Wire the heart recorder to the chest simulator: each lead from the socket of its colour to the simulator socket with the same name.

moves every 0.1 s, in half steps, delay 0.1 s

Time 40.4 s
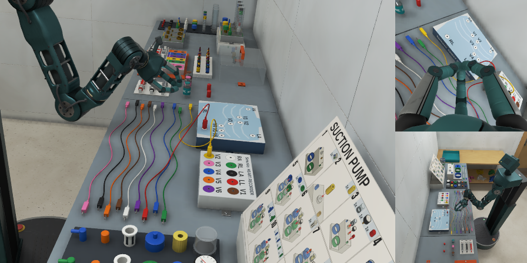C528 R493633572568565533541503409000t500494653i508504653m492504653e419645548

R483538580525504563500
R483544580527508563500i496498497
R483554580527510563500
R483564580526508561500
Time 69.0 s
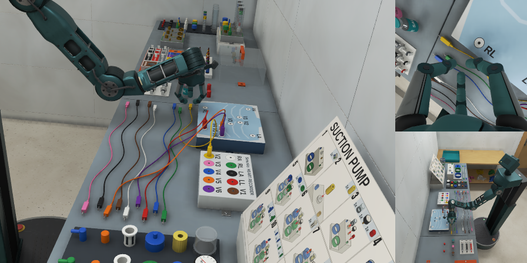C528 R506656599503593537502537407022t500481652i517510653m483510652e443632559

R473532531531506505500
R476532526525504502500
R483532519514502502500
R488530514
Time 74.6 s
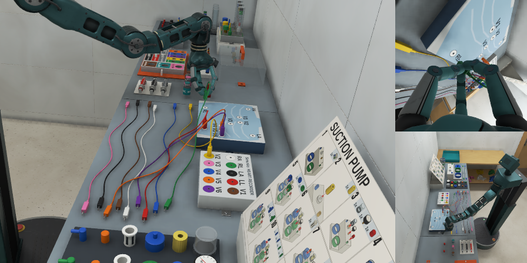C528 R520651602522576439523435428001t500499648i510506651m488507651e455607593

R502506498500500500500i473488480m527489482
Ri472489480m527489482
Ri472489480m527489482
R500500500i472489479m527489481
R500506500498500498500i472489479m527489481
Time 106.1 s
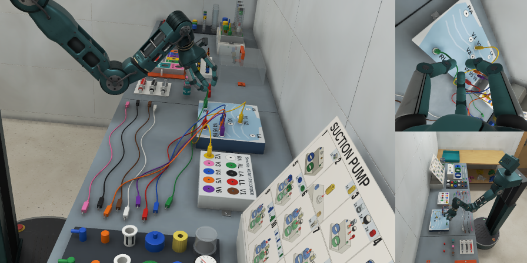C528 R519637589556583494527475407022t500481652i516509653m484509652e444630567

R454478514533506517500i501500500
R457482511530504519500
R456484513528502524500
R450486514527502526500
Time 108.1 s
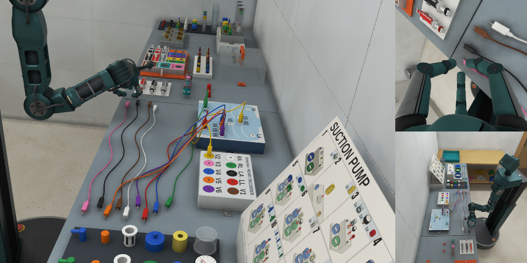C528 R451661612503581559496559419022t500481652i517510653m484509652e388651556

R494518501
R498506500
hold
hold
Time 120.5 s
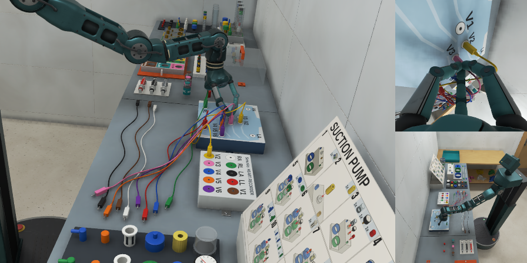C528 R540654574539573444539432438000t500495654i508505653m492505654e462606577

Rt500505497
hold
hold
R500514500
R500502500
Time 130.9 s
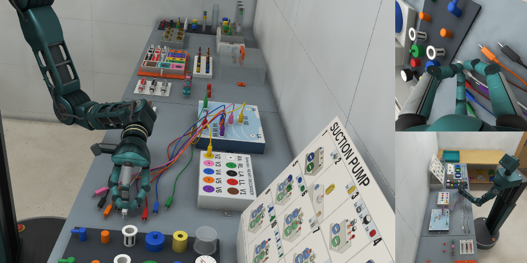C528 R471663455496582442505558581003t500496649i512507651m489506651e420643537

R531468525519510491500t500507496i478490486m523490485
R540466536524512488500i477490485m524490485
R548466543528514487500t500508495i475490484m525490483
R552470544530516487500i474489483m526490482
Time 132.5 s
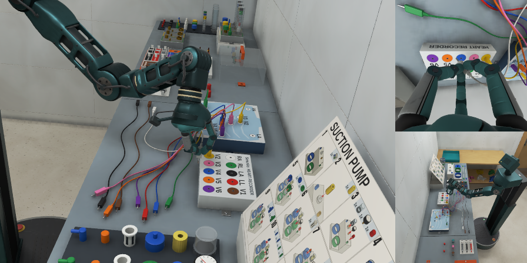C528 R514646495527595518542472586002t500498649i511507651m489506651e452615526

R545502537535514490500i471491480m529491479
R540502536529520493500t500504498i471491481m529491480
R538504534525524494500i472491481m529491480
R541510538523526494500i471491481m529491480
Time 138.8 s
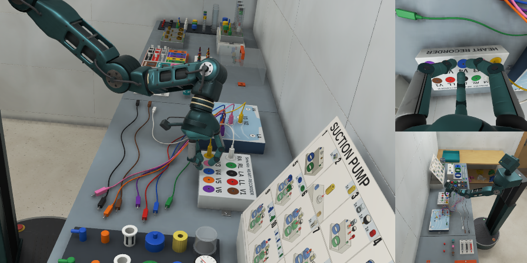C528 R516655494515599503554489584022t500481653i516509652m483510652e457611530

R470508468469490519500
R470508468469490519500
R468510469471488519500
R468512469471488519500
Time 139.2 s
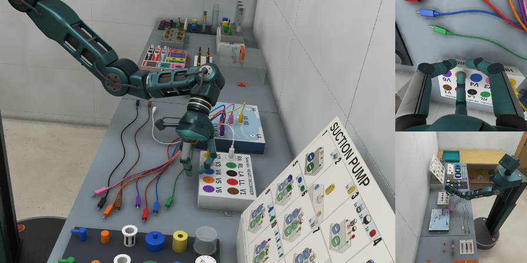C528 R509657486502598482546516587022t500481653i516509652m483510652e455615533

R468514469469488519500
R468516469469490519500
R471518470471490519500
R471520470473490519500
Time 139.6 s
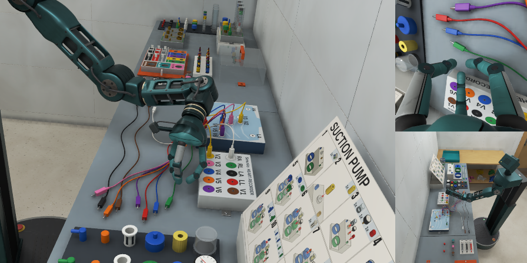C528 R502660479490591460535541584022t500481653i516509652m483510652e452620536

R473522474476490516500
R478522477480492511500
R483524483487496508500
R488524488
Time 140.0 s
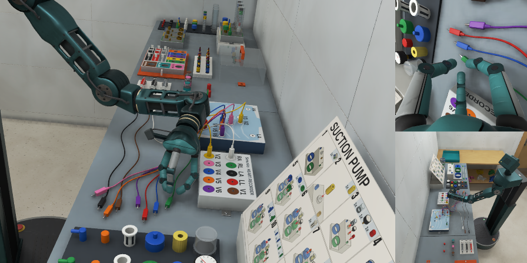C528 R497664473484582445524557579022t500481653i516509652m483510652e448625538

R493514493498500500500
R498506498
hold
hold
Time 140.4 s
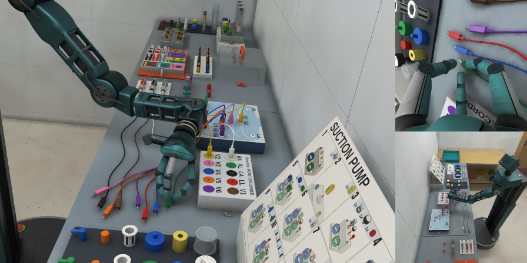C528 R495667471483581444523559578022t500481653i516509652m483510652e446626538

hold
R503500504500496500500
R503500506500494500500
R501508506
R500516502500498500500
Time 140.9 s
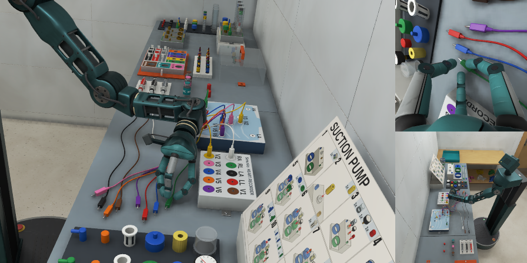C528 R496667472485581444522559578022t500481653i516509652m483510652e446627539

R500520500
R500520500t500504500i499499501m502499501
R500516500t500506500i497498501m504498501
R500512500t500506500i496498500m504498500
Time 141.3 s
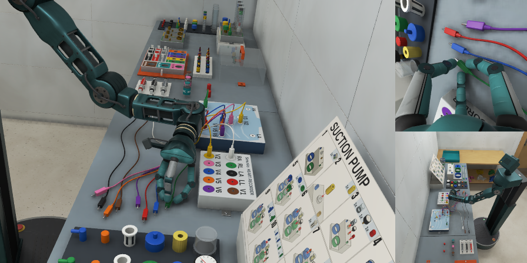C528 R496670472485581443521559578021t500482653i516509652m483510652e446627539

R500512500t500506500i496498500m504497500
R500512500t500506499i501500500m500500501
Rt500506499m499500500
R498514500t500501499i499499499m502499499
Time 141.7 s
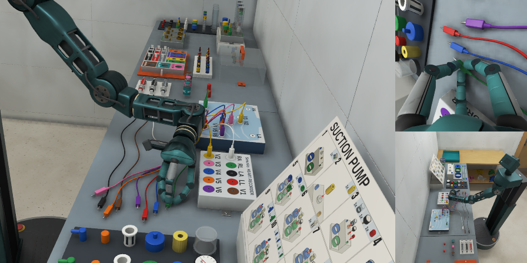C528 R496671472485581443521559578010t500490653i513507652m488507653e446627539

Rt500506496i490494495m510494495
R498512500t500505497i492496497m508496496
R498506500
R498498500t500506497i492496496m508496496
R498488500t500507497i491495495m510495495
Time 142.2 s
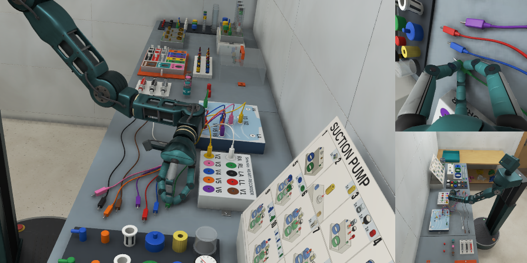C528 R496671472485581443521559578008t500491652i512507652m488507652e446627539

R498476500i489494494m511494494
R500468500i487493493m513493493
R500470500i486493492m514493492
R500482500t500504498i485493492m516492492
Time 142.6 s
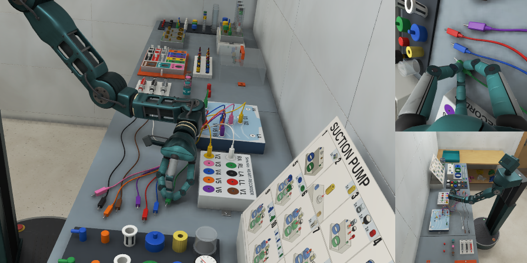C528 R496667472485581443521558578005t500495650i512507652m488507652e445628539

R500494500i484492491m517492491
Rt500505497i483492490m518492490
Rt500506497i481491489m519491488
R500498500i480491488m520491487
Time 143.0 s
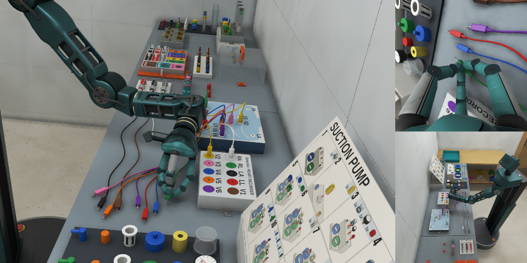C528 R496665472485581443521558578004t500496650i512507652m489506652e445628539

R505488503504502497500t500506496i479491487m521491486
R511480508507504495500t500506496i478490486m522490485
R516474512511508490500t500507496i477490485m523490485
R519474515516510487500i475490484m524490484
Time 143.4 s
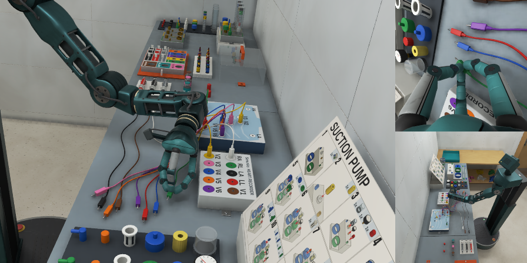C528 R497663473486583446523556579003t500497649i512507651m489506652e446626538

R523472518521514482500t500507496i474489483m526490483
R528472522527518479500t500508496i473489482m527489482
R530474523529518477500t500508495i472489481m528489481
R531476525527518477500t500509495i471488480m529489480
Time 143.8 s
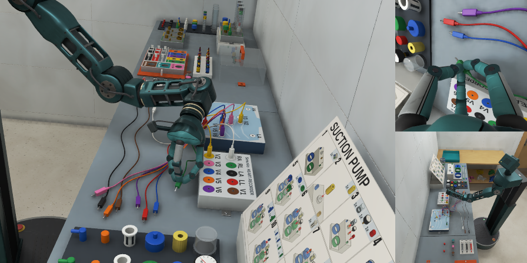C528 R502657478492591460537540584002t500498649i512507651m489506652e451621536

R531478525527518477500i471488480m529489479
R531480525529518477500t500508495i471489480m530489479
R531482525529518479500i471489480m530489479
R531484525527518479500i471489480m530489479
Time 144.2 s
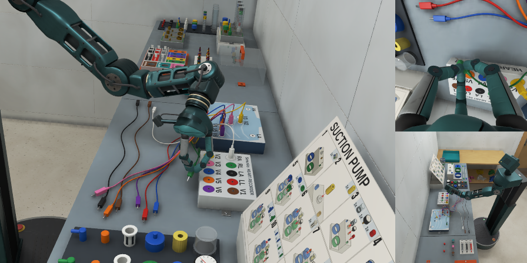C528 R509653484504598479553515583002t500498649i512507651m489506652e456614532

R531486525527518477500t500507496i471490480m530490479
R531488525529516477500i471490480m530490479
R533490527531512477500i471490480m530490479
R537490528531508477500t500506496i471490479m530490478
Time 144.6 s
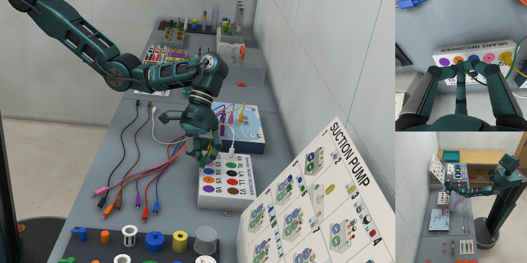C528 R516650490519598498564489576002t500498649i512507651m489506652e458609528

R535494527531508477500i470490479m530490478
R530496523531512479500t500505497i471490480m530490479
R528498524529516479500i471490480m530491479
R526500522527520479500i471490480m530491479
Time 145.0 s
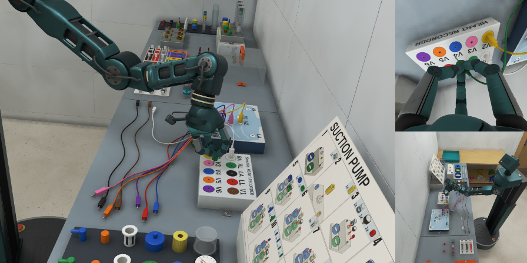C528 R524648496535592517565462566002t500498649i511507651m489506651e458606525

R526506522523524482500t500504498i470491480m530491479
R526506522522526484500i470491480m530491479
R524510520520522485500i470491480m530491479
R521514517516516485500t500504498i470491479m530491478
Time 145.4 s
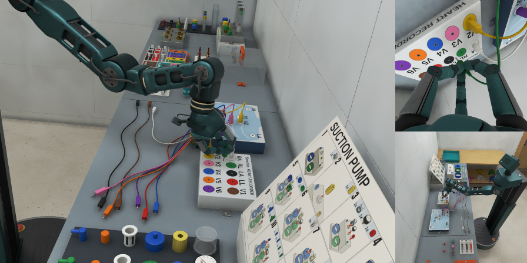C528 R530649501551582526569443546002t500498649i511507651m489506651e456608523

R516518514511508490500t500503498i470491479m530491478
R514520510505502495500i470491479m531491478
R509514507t500514491i475486483m525486482
hold
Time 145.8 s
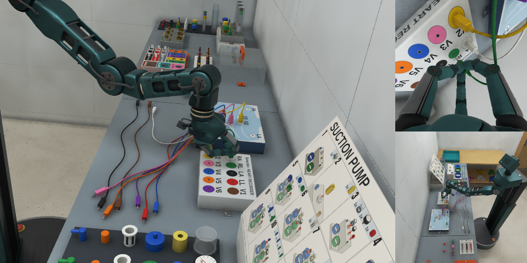C528 R534652504559576528567435535002t500497649i511507651m489506651e455610523

R500500500500500500500
R498500500
Ri475485482
R500504500
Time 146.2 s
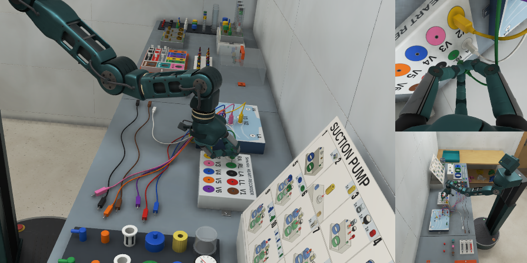C528 R535653504559576528567435535001t500500648i512507652m489506652e455610524

R500510498
R500512498
R500510498
R500508500
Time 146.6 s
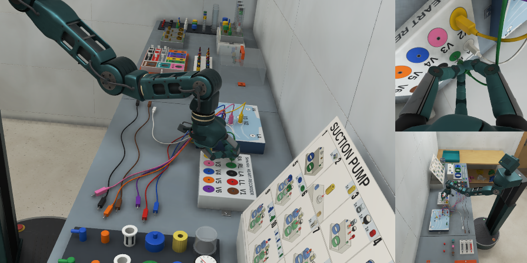C528 R535654504559576528567435535001t500500648i512507652m489506652e455610523

R498506500
R500508500
R500508500
R500506500
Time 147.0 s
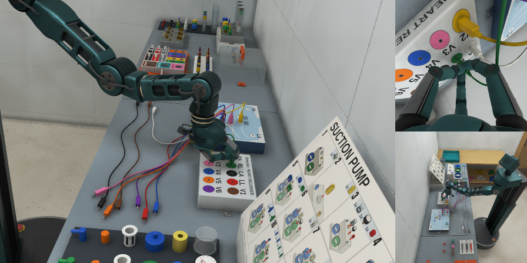C528 R535656504559576528567435535001t500500648i512507652m489506652e455610524

R500504500500500502500
hold
hold
R502508502
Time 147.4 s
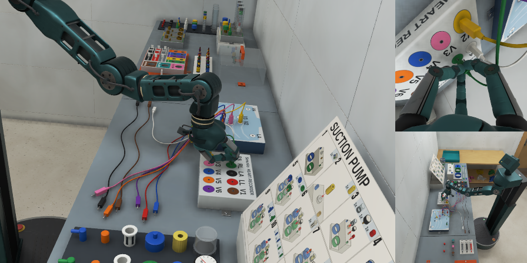C528 R535657504558576529567435535001t500500648i512507652m489506652e455610523

R502512502
R502514502
R502516502
R505518503
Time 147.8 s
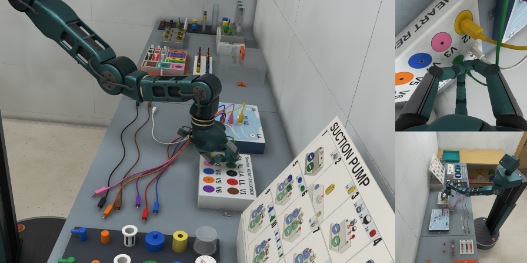C528 R535658504558576529567435535001t500501648i512507652m489506652e455610523

R505520503
R505520503
R505522503
R505522503
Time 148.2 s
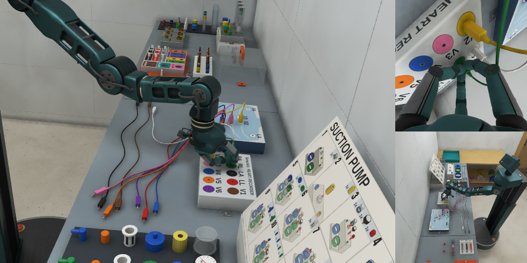C528 R535659504559576529567435535001t500501647i512507652m489506652e455610523

hold
hold
R505516503
R502510502500500502500t500509494
R502504500t500502498i481489488m518489488
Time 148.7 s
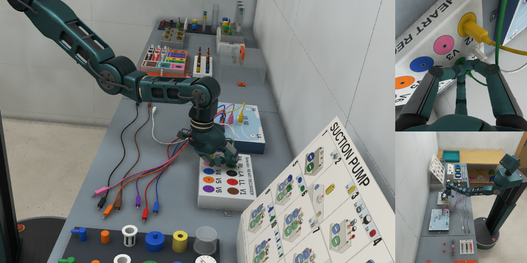C528 R535659504559576529567435535002t500502647i512507652m489506652e455610523

R500500500t500490503i494497496m505497496
Rt500481505i503502500m496502500
R500500500t500481506i505503501m494503501
Rt500489503m495503501
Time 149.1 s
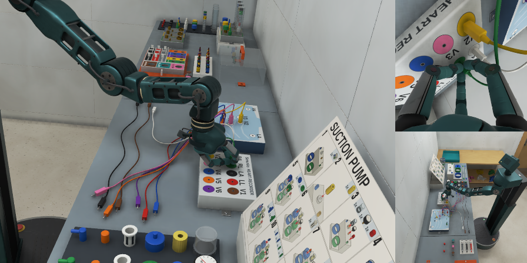C528 R535659504558576529567435535008t500492650i513507651m488507651e455610523

R500496500i504502501
R496498499t500496501i501501500m499501500
R491496495t500495501
R483492493498498500500
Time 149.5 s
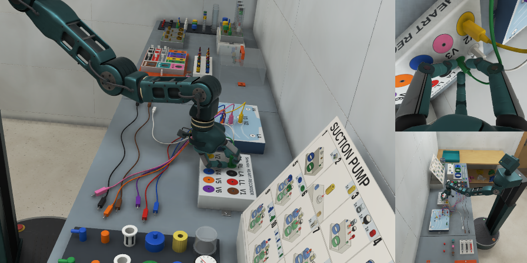C528 R535658504558576529567435535021t500482652i517510653m483510652e454610523

R476486492494496503500t500496501
R470486489489494506500t500499500
R464488488481490509500t500501500
R455490487477484508500t500502500
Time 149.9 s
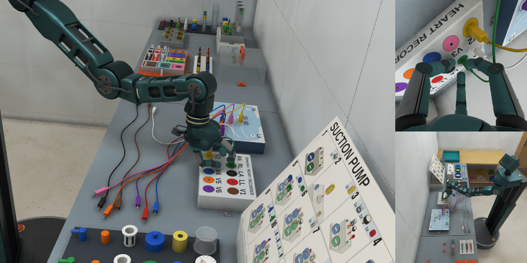C528 R530656502556578527568438540024t500478653i517510652m483510652e452613524

R449492486475480506500
R449496484472478505500
R453496485472476501500
R453498487470478503500
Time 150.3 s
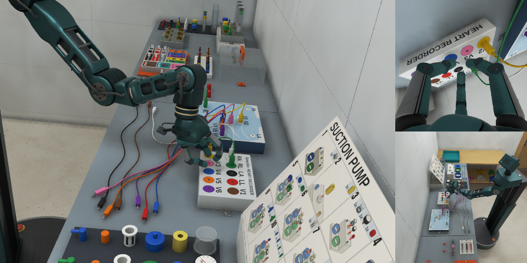C528 R519655499549585519564450559023t500480653i517510652m483510652e448621526

R449500488469482507500
R447500488469486511500
R445500487468490515500
R443500485469492521500
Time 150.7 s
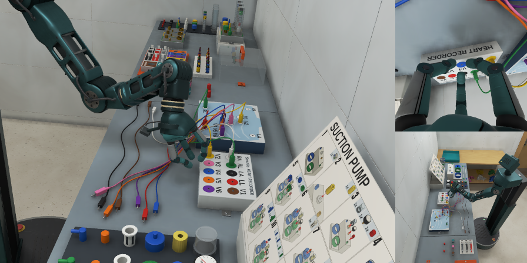C528 R508654495543590506556468577023t500480653i517510652m483510652e441629531

R441502483472496525500
R439504484474498527500
R434506482476500528500
R430508481479504530500
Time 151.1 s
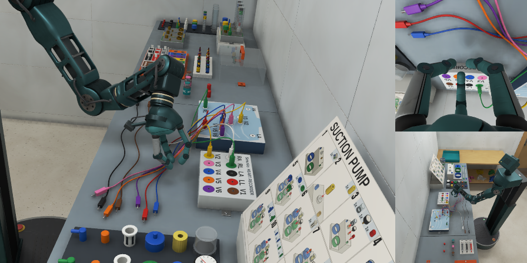C528 R495655491528595487556495583023t500480653i517510652m483510652e437633536

R428510481481506534500
R428510481483506533500
R428512480485508533500
R430514479483508533500
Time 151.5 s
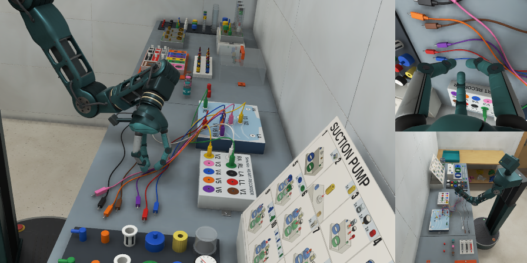C528 R479657487505596473556520580023t500480653i517510652m483510652e433637539

R430516479481504532500
R430520481481502530500
R432522483481502530500
R445522485484502525500
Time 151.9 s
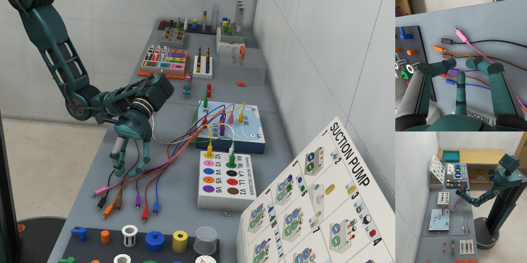C528 R463660482482590461552542574023t500480653i517510652m483510652e426641541

R456524489487502520500
R468524491492502511500
R477524494
R487514496
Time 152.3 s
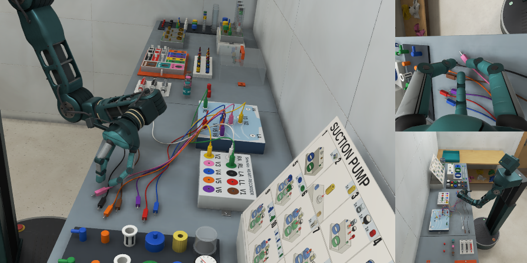C528 R453665479469583453546556569023t500480653i517510652m483510652e420644543

R496504499500500500500
hold
hold
R502510500
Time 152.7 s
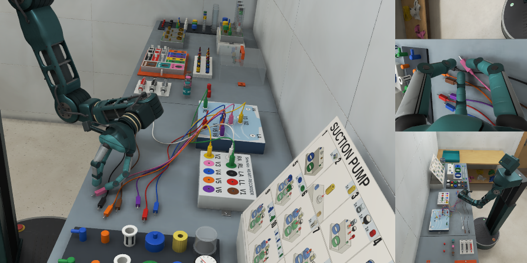C528 R451666479468582453546557568023t500480653i517510652m483510652e419645544

R504518499498502500500
R502522500
R502520500t500503500i498499500m502499500
R500518500t500506500i496498500m504498500
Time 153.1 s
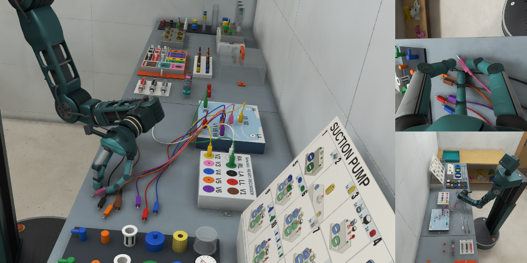C528 R452669479468582452546558567023t500480653i517510652m483510652e419644544

R498514502
R496514503t500506500i496498500m502499501
Rt500506499i501501500m498501501
R496514501t500506499
